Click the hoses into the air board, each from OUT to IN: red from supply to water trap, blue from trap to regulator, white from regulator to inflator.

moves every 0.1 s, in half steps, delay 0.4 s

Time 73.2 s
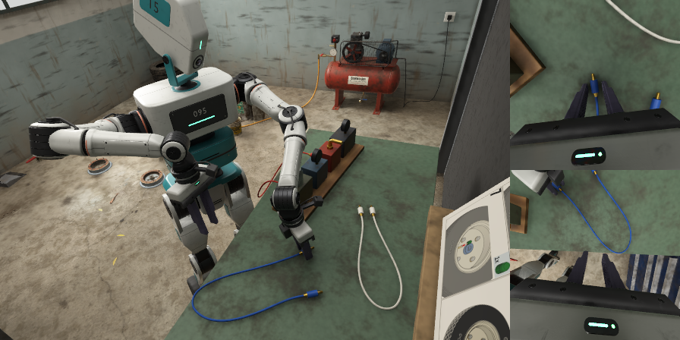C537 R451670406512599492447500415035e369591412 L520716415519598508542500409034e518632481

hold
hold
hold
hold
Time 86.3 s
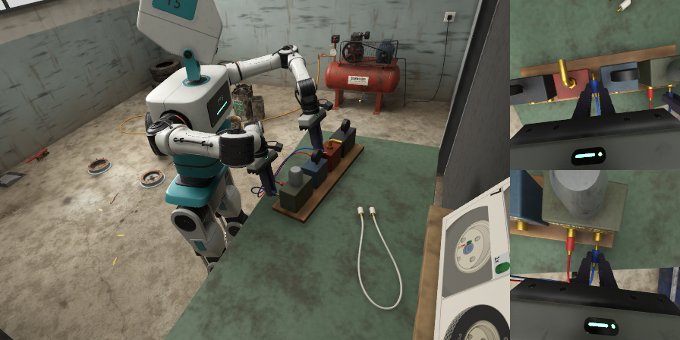C537 R496707479516598488440500420017e478613417 L545689514516598488441500419016e524618596

R508500493
hold
hold
R511500492 L499526502
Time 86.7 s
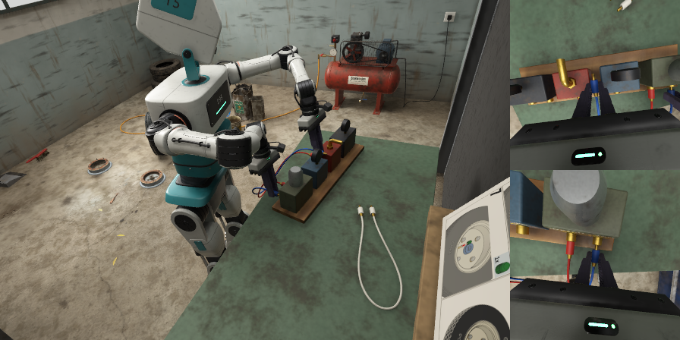C537 R497707478516598489441500419017e477613416 L545689514517598488441501419016e524618596

R515500487497500496500 L496530503
R520500485 L496532505
R521500484497502496500 L493534505
R524500483495502496500 L492534507
R525500481
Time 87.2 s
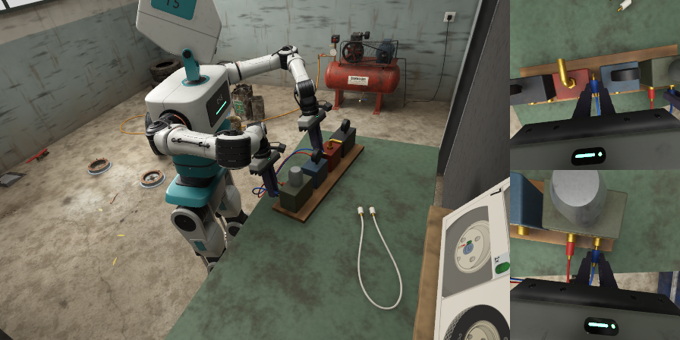C537 R498707477516598489441501419017e477613416 L545689514518598488441501419016e524618597

R525500481
hold
hold
R511498492496502498500e502488505 L496532505
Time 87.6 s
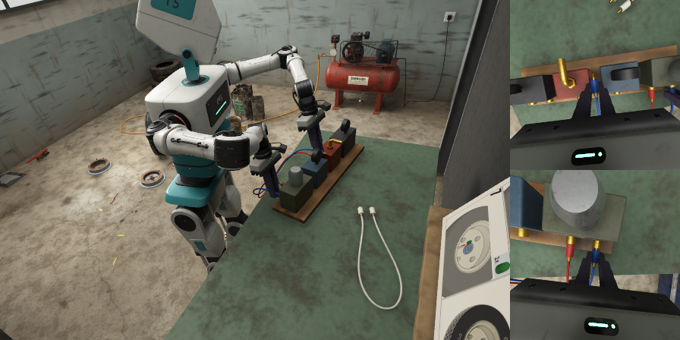C537 R499707477516598489442501419017e477613415 L545689514519597487441501419016e524619597

R504498497497502501500 L496528503e502506496
R498498499 L499522502e501500498
R496498503500502500500 L500516500
R495498502 L500514500
hold
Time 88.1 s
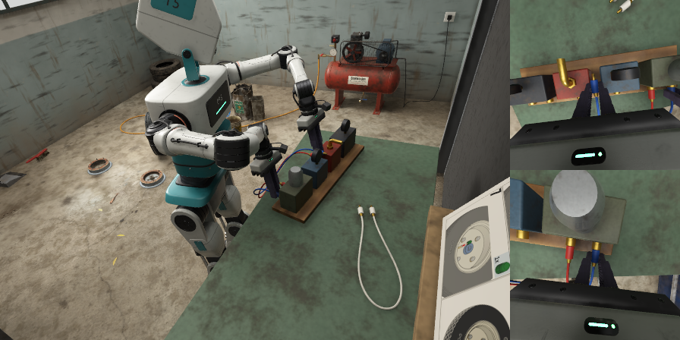C537 R499707477516598489441500419017e477612416 L545689514518598487441501419016e524618597

hold
R500500500500500500500
hold
hold
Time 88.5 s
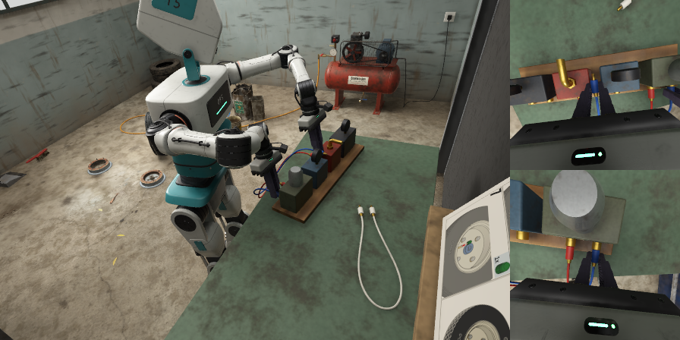C537 R499707477516598489440501420017e477612416 L545689514517598488441500419016e524617596

hold
R500500500
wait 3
R500500500500500500518
hold
hold
R503500499
R502494501 L498508504
R496470505499500502500 L484490519
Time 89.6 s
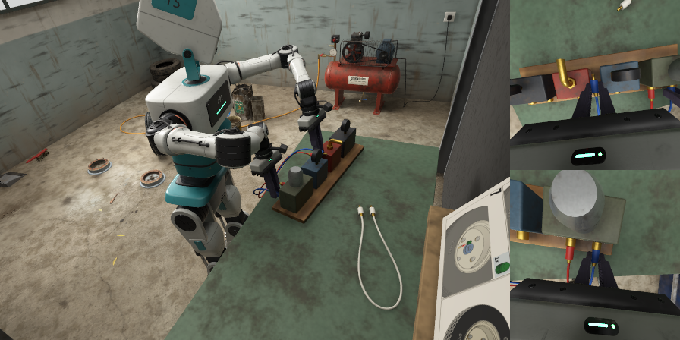C537 R499707477517598489441501420017e477612416 L545689514517598488441501419016e524617596

R491442514 L471472542
R500420529 L476472568
R516418541 L490492591
R543436554 L505516600
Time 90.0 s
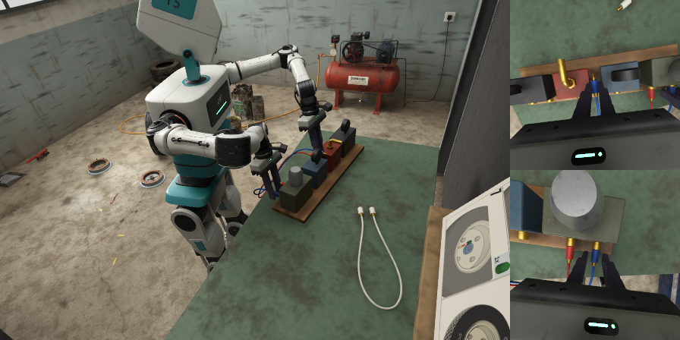C537 R499706477516598488440500420035e477610416 L545689515517598488441500419016e524617598

R565456564e533476565 L514528600
R576472568 L518532597
R578480569499500497500 L520532596
R579484567 L520532596
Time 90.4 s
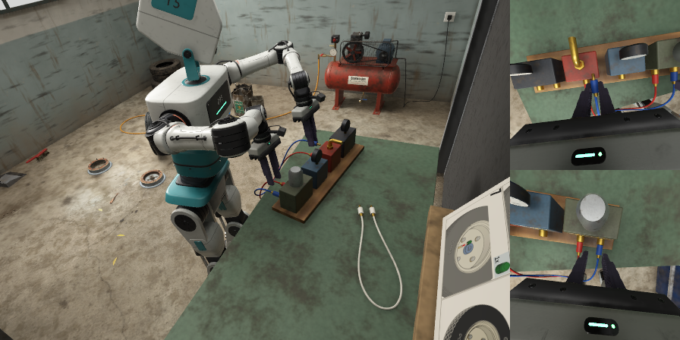C537 R501689484516598488441500420035e478602422 L541686531517598487441500419016e517617616

R581484568 L520532596
R582484566 L524534594
R582488561 L527536586
R577500548 L536540564
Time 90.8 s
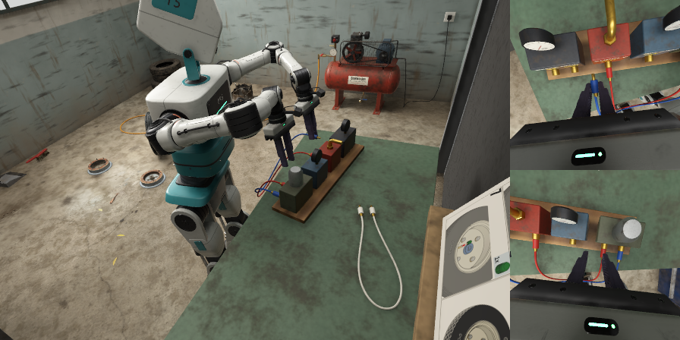C537 R517683499516598487440499420035e486601439 L545693553516598488441500419016e505622632

R569512531 L543540536
R555522506 L539534506e520502485
R537526491 L532522489e525498481
R518518491 L517508488501502498500
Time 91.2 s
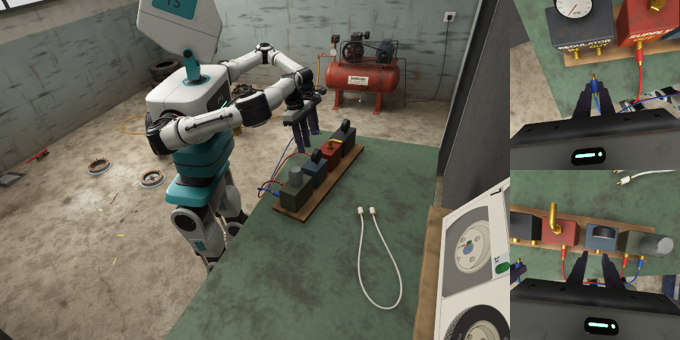C537 R535680513515598487440499420035e491604456 L551700572516598488441500419016e496625641

L504502495
hold
hold
R500510500 L510500494500498500500
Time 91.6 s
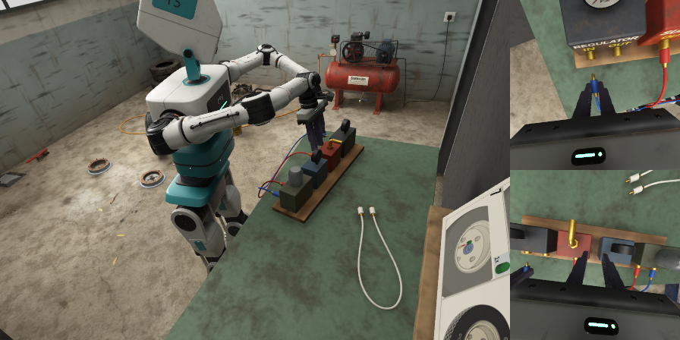C537 R545684514516598487440499420035e493609461 L558707573516598488441500420016e500626638

R499522502 L519500484
R499526502 L519500483499498502500
R500522500 L515500487
R500518500 L511500490500500500500
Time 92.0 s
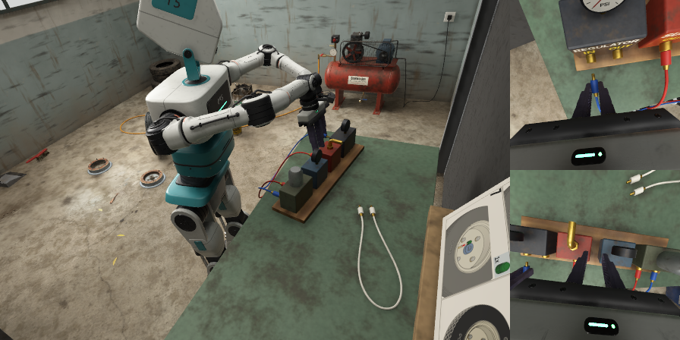C537 R545684514517598488441500420035e493609460 L559707573516598488440500420016e501626637

R500516500 L511500492
R500518500 L510500494
R500522500500498500500 L509500495
R498524499
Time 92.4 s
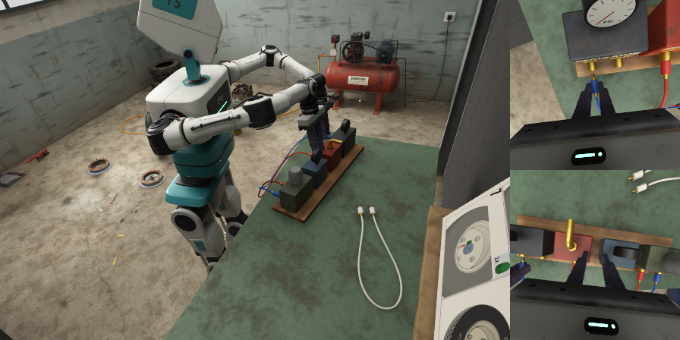C537 R545689514517598488440500420035e493611460 L563707570516598488441499419016e504626634

L505500498499500497500
hold
hold
R497526501 L509500495
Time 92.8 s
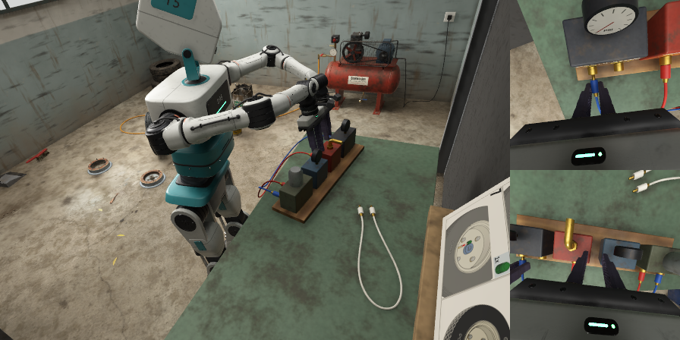C537 R545689514518598487441500419035e493611460 L564707569515598488441500419016e506626632

R495528502 L512500493
R494528504 L517500488
R491530505 L522500486497500496500
R490530506 L519500487
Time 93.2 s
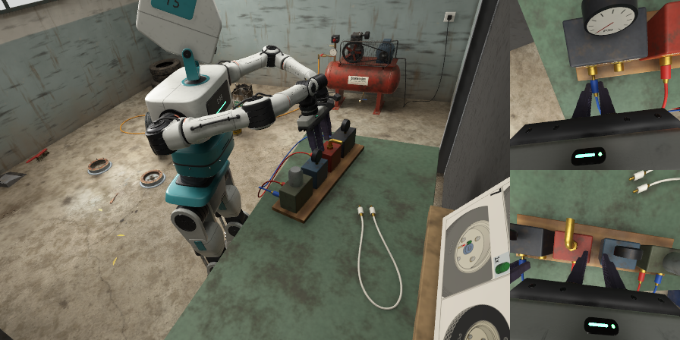C537 R545689514518598487441500419035e493611461 L564707569516598488441500419016e506626632

L520500485
L519500487
hold
hold
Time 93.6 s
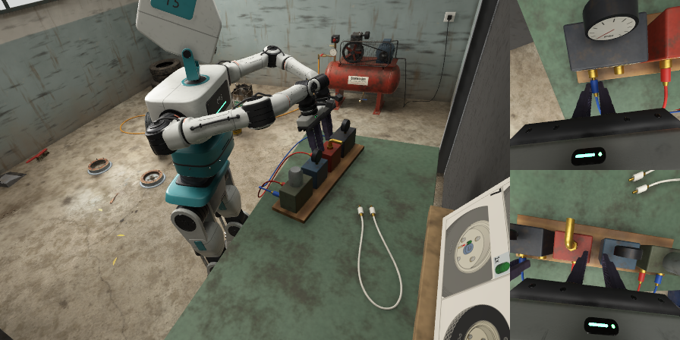C537 R545689514519597487441500419035e493611461 L565707568516598488442500419016e507626631

R494528504 L509500495
R496526503 L504500497500500500500
R497520501 L500500500
R498516499 L496500503
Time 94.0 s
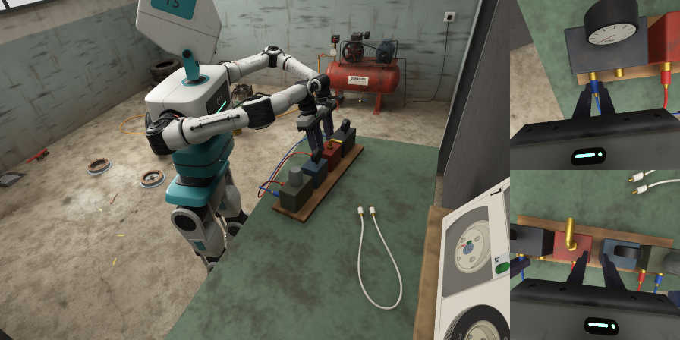C537 R545689514519597486441500419035e493611461 L566707567516598488442500419016e507626630

R500514500
hold
hold
L500500500500500500500
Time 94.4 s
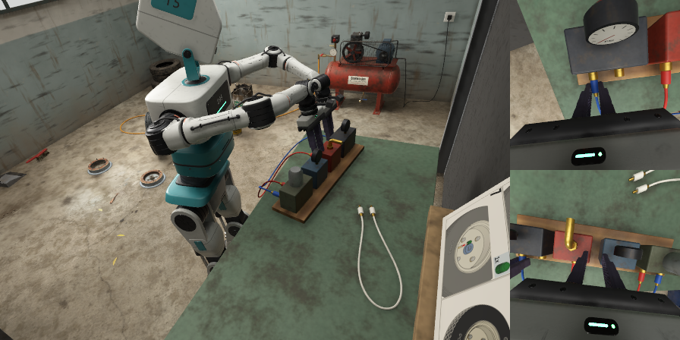C537 R545689514518598487441500419035e493611460 L566707567516598488442500419016e507626631

hold
hold
R500514500
L500500500
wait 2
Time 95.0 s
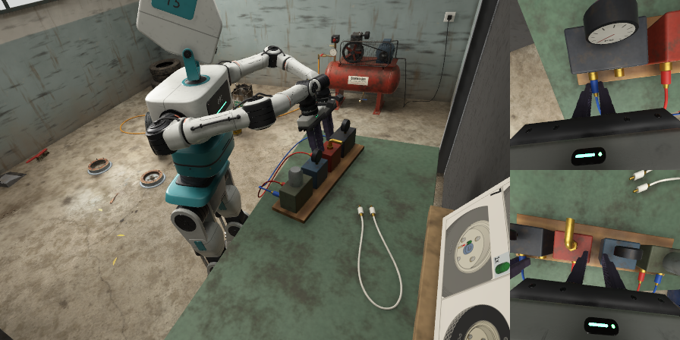C537 R545689514517598488441500419035e493611460 L566707567517598488442500419016e507626631

hold
L502502501500500500518
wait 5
R497510501 L500494500
R488492506 L494470504499500502500
R478472509500500500500 L486444506499496502500
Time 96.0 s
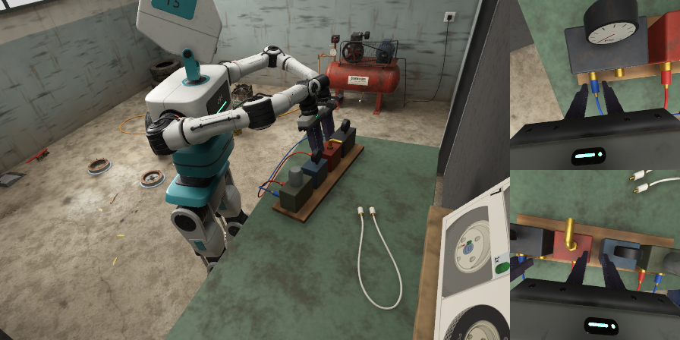C537 R545689514517598488441500419035e493611460 L566707567517598488442500419034e507626631

R472450502 L480434504500484500500
R469444492 L481434498500472500500
R474442476 L483446490502468501500
R480442464 L484456483501466503500
R481444457501500503500 L482466478501464503500
